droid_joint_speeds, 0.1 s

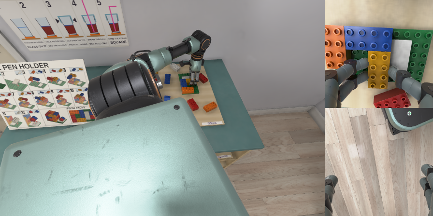R joints -27 19 100 17 -72 -67, 249 -333 607, 0 0 -100, 34 94 0, 126, tips 0 -75 146, 12 74 147, -12 74 147. L joints 12 55 73 55 -93 -119, 435 595 838, -2 -3 -100, 26 96 -3, 27, tips 0 22 144, 12 -22 146, -12 -22 146. Torso joints 701. Base. Head 71 55. Camera 74 68 1451, 19 54 -82, 94 -33 0

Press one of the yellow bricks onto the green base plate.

[0.00, 0.00, -0.01, 0.00, 0.01, 0.00, 0.00, 0.000, 0.000, 0.000, 0.000, 0.000, 0.000, 0.000, 0.000, 0.000, 0.00, 0.01, 0.06, -0.04, -0.03, 0.04, 0.75, 0.000, 0.015, 0.001, 0.000, -0.012, 0.001, 0.000, -0.012, 0.001, 0.002, 0.000, 0.000, 0.00, 0.00, 0.00]
